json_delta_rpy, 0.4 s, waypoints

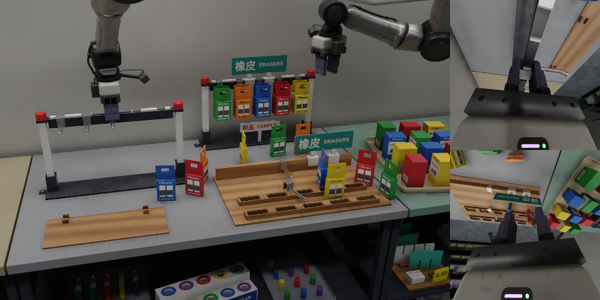R 322 -90 1158, 0 1 -100, 7 -100 -1, 36. L 462 548 1076, 1 0 -100, -97 24 -1, 19. Base. Camera -835 868 1583, 80 -42 -43, -46 -89 0

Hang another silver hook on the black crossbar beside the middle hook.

{"right": {"position": {"x": 0.1, "y": 0.1, "z": -0.1}}, "left": {"position": {"x": -0.4, "y": 0.1, "z": -1.0}, "rotation": {"roll": 0.0, "pitch": 0.1, "yaw": 0.0}, "grip": 0.33}, "base": {"forward": 0.0, "left": 0.1, "turn_left": 0.0}}
